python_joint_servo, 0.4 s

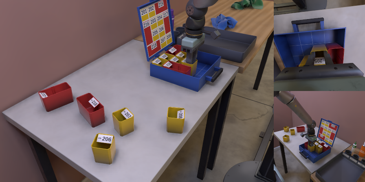R joints 61 27 -30 118 20 40 -14, 66 -440 66, -1 0 -100, 100 -1 -1, 29. Torso joints 469. Camera 891 -95 540, -65 -50 -57, -59 81 -3
arm.servo_j([1.067, 0.476, -0.531, 2.056, 0.358, 0.704, -0.243])
arm.gripper.move(0.029)
torso.move(0.469)

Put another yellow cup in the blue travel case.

arm.servo_j([1.080, 0.495, -0.517, 2.062, 0.376, 0.678, -0.260])
arm.gripper.move(0.032)
